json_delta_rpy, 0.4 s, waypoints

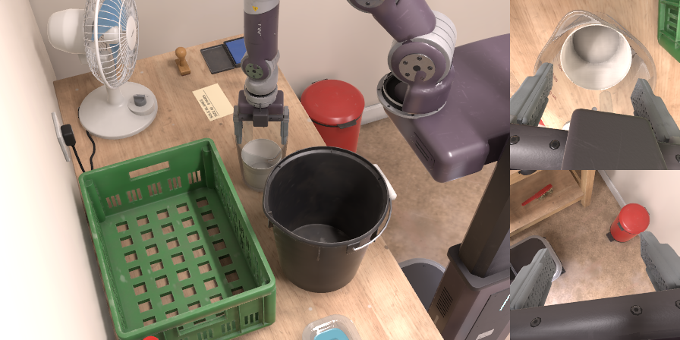R 348 -246 385, 39 48 -78, 90 -38 22, 94. L 253 421 152, 0 0 -100, 39 92 0, 89. Camera -632 748 1182, 60 -21 -77, -35 -94 -2

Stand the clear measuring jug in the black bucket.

{"right": {"position": {"x": -0.5, "y": -0.8, "z": 0.0}, "rotation": {"roll": 0.1, "pitch": -0.1, "yaw": 0.0}}, "left": {"position": {"x": 7.8, "y": 0.5, "z": 86.0}, "rotation": {"roll": 0.0, "pitch": 0.0, "yaw": -1.0}, "grip": 0.99}}
